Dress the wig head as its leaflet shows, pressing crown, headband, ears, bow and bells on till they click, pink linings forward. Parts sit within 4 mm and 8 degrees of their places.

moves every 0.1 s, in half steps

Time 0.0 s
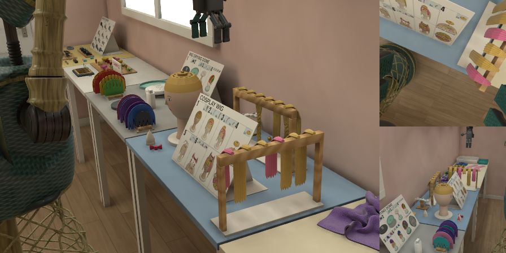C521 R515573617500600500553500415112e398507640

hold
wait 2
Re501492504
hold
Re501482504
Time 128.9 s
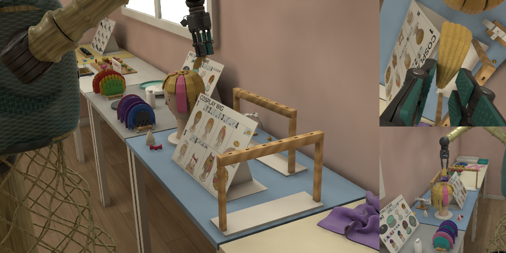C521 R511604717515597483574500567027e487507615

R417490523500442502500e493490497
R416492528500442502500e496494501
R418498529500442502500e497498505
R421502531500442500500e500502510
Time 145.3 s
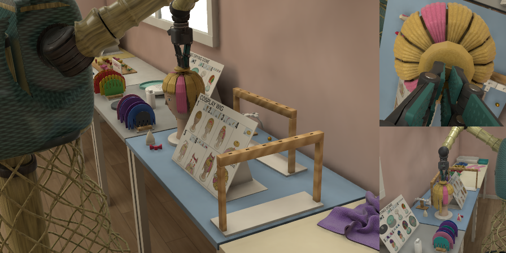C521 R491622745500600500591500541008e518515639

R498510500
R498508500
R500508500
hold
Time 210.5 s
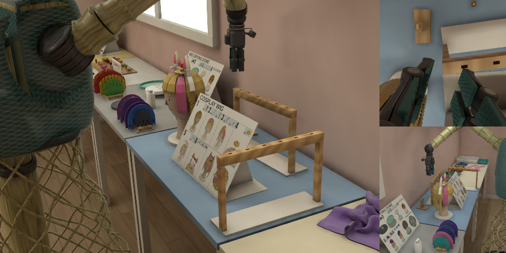C521 R549627731499600499508499400034e514507633

R600580476502518498500e535560506
R594582475500516498500e535564508
R587590476500514498500e533568512
R581596480500514496500e530572516
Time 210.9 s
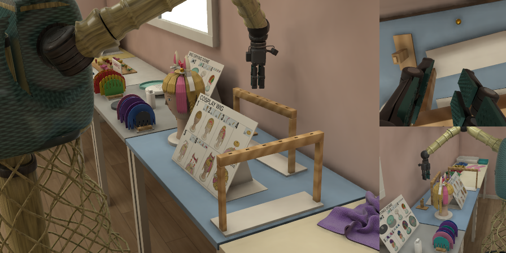C521 R569645725499600500496500400034e522522634

R569604482500512496500e530576518
R558612483500510498500e528580521
R548616486500508498500e526584521
R537616490500506498500
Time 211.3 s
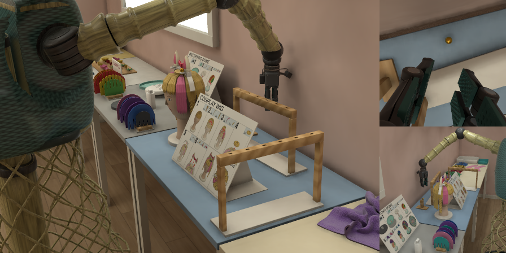C521 R581668722499600499489499401034e528539639

R527610493502504498500
R517604496502504498500
R510598497e509568525
R506592499e508568519
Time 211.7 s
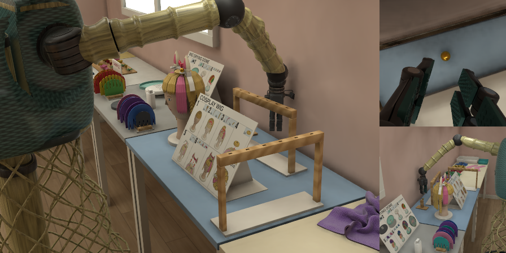C521 R585690720499600500487500401034e531556644

R502574500e504552517
R498554502500500498500e501536510
R498528502
hold
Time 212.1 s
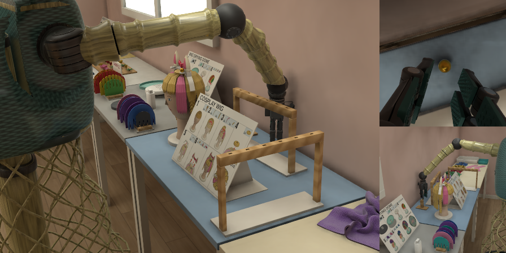C521 R586700720499600500487500401034e532565646

R498498502
hold
hold
hold
R498514502
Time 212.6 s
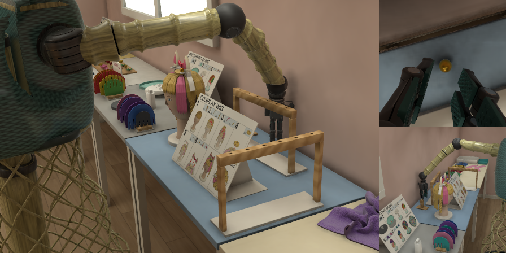C521 R586700721500600500487500401034e532565646

R496526502
R496532500
R500526500
R498516500
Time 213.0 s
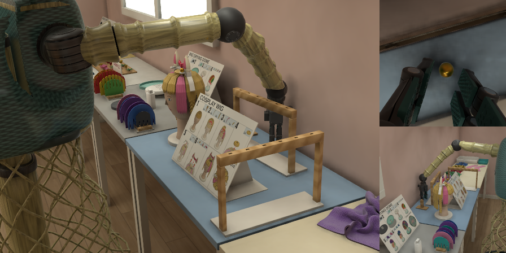C521 R585706721499600500487500401034e532569648

R498508500
hold
hold
R500498500500500498466
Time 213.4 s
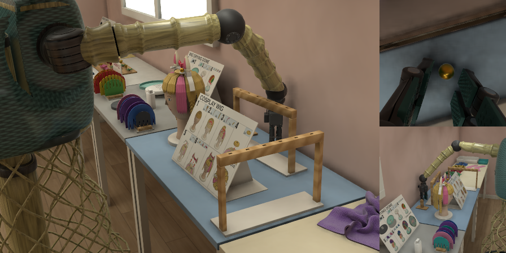C521 R585707721500600500487500401034e532570649

hold
hold
hold
hold
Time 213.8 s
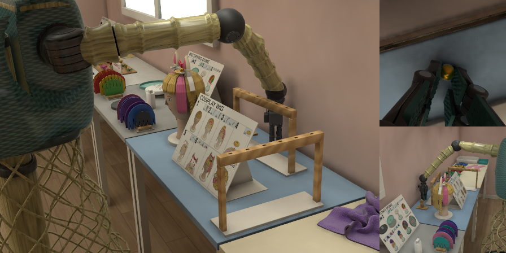C521 R585707721500600500487500401016e532569649

hold
R498476502
R498450502e500464484
R498422504e499446478
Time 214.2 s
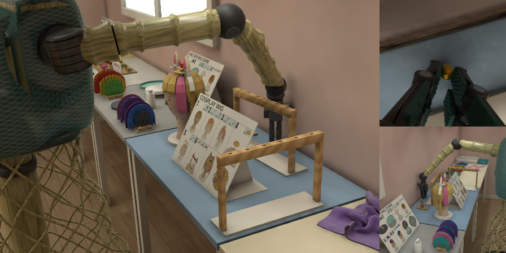C521 R585700721501600500486500401016e532565647

R491410505e496436481
R487400510e492426485
R480402514e490430485
R474402519
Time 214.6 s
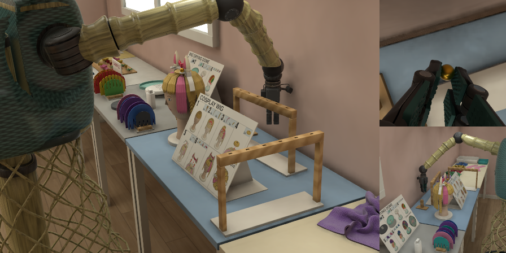C521 R582679723501600501487501401016e530550643

R467404524
R456400531
R445396536e476426499
R437396541500498502500e474428499
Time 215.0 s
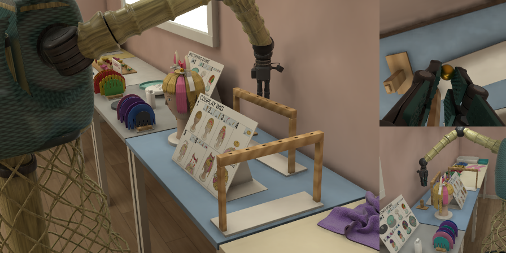C521 R572658730501600500487501401016e525533643

R430400544e471430505
R426406545500498502500e466430512
R420412547498496500500e464434514
R414416546498496500500e464440514
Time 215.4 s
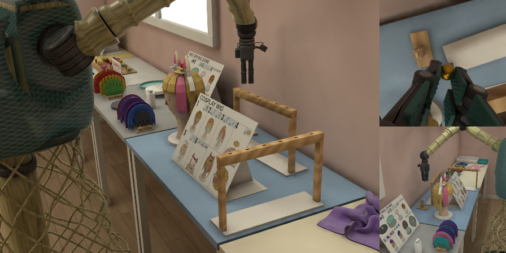C521 R555638739501600500489500401016e518518644

R412418544500494502500
R409420539500492502500
R405424533500490502500
R400426526500486502500e464446498
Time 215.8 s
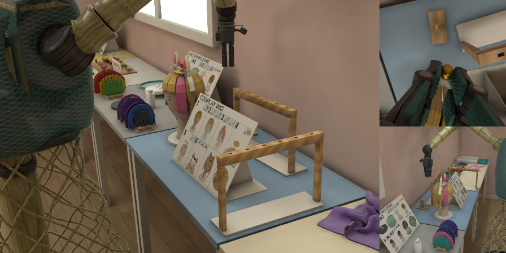C521 R538623746501600500494501400016e509504647

R395430520500484502500e467450492
R392434511500480502500e465452490
R389438505500476502500e465454486
R385444502500474502500e465458488
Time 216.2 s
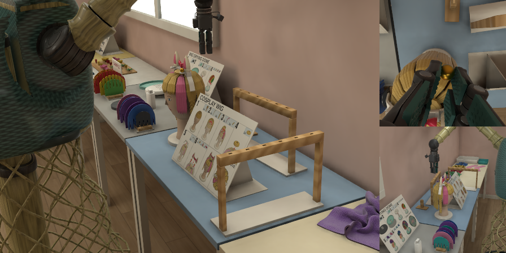C521 R512607749501600501511501401016e501493644

R383454504500474502500e466462494
R378472505500476502500e469470504
R378488507500478502500e470476516
R392510513500478502500e476488529
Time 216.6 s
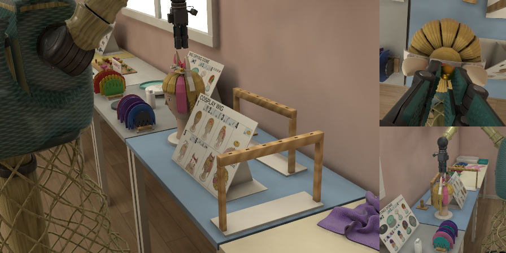C521 R487602750501600501528500404016e493485645

R411524519500480502500e487500541
R443536523500484502500e499512544
R467542522500486502500e505518541
R484542516500490500500e506520533
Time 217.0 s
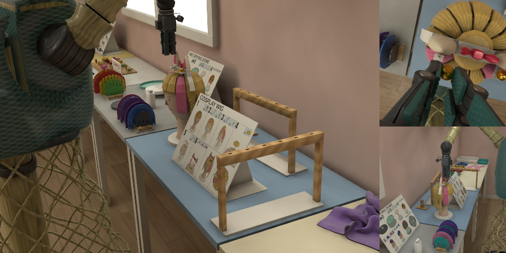C521 R475610755500600500539500408016e492486654

R493538511
R495536505502498500500
R498532504
R500520502
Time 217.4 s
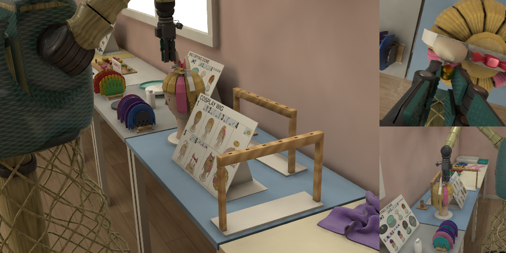C521 R475617756500600501541500409016e492490659

hold
R500498500
hold
hold
hold
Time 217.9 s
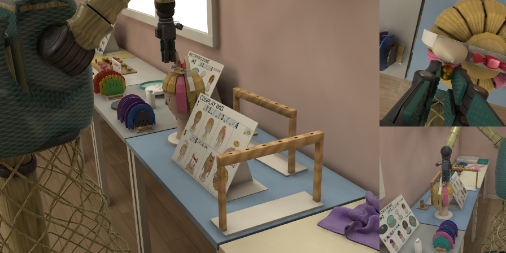C521 R475618756500600501541501409016e492490660

R500510504
R497520506498500500500
R498520504
R498512502
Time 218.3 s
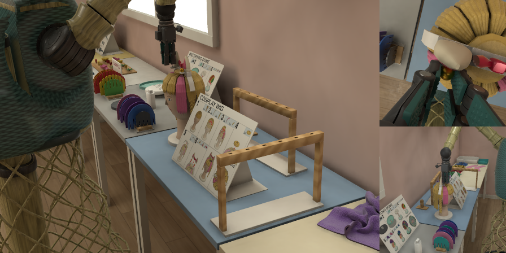C521 R475621757500600500541500409016e492491663

R500508500
R500508498e506506503
Re506506501
hold
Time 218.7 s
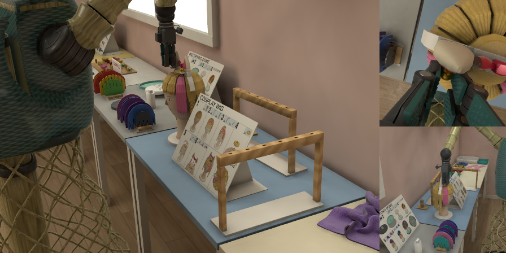C521 R475622757500600500541500409016e493492663

hold
hold
hold
R500506500
R500512500
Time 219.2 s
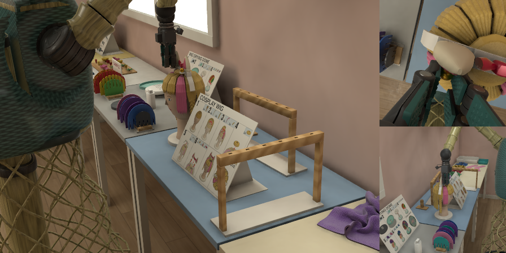C521 R475623757500600500541500409016e493492663

R500514500
R500516500
R500518500
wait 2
R500506500
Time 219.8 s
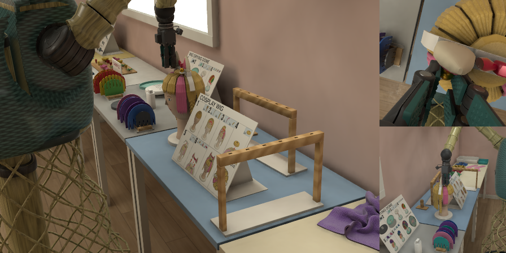C521 R475623757501600501541500409016e492492664

R500498500
R500496500
hold
hold
